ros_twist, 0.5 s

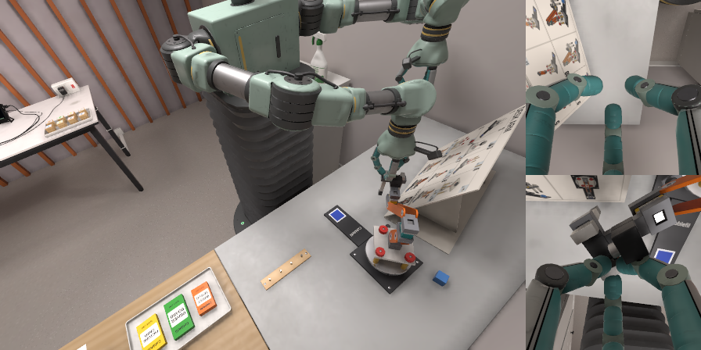R 498 130 172, 3 -1 -100, -33 -94 0, 8, tips 0 -11 146, 10 6 146, -11 6 146. L 405 327 314, 0 0 -100, -87 -50 0, 25, tips 0 21 146, 18 -10 146, -18 -10 146. Base. Camera 737 -382 725, -63 30 -72, 55 82 -14

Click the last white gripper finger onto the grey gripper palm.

right_twist: {linear: {x: -0.001, y: 0.000, z: -0.035}, angular: {x: 0.00, y: 0.00, z: 0.00}}
right_gripper: {position: 0.033}
right_thumb: {thumb_x: -0.002, thumb_y: 0.038, thumb_z: -0.033}
right_index: {index_x: -0.044, index_y: -0.026, index_z: -0.051}
right_middle: {middle_x: 0.043, middle_y: -0.023, middle_z: -0.049}
left_twist: {linear: {x: -0.001, y: -0.001, z: 0.001}, angular: {x: 0.00, y: 0.00, z: 0.00}}
left_gripper: {position: 0.026}
left_thumb: {thumb_x: 0.000, thumb_y: 0.000, thumb_z: 0.000}
left_index: {index_x: 0.000, index_y: 0.000, index_z: 0.000}
left_middle: {middle_x: 0.000, middle_y: 0.000, middle_z: 0.000}
cmd_vel: {linear: {x: 0.000, y: 0.000}, angular: {z: 0.000}}
